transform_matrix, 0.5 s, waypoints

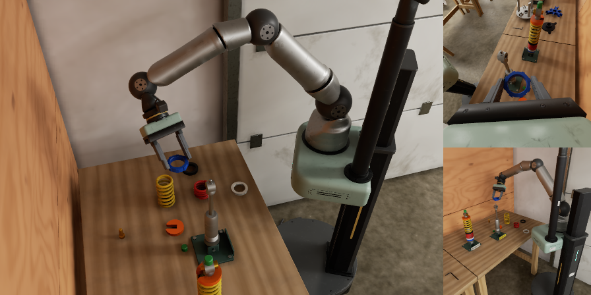R 457 381 333, -52 47 -71, 67 74 0, 59. Base. Camera 157 1212 1168, 15 -73 -67, -98 -21 0
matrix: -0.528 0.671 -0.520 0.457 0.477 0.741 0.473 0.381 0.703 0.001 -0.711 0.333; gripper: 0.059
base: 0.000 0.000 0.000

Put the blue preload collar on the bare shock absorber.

matrix: -0.606 0.515 -0.607 0.355 0.362 0.857 0.365 0.420 0.708 0.002 -0.706 0.345; gripper: 0.049
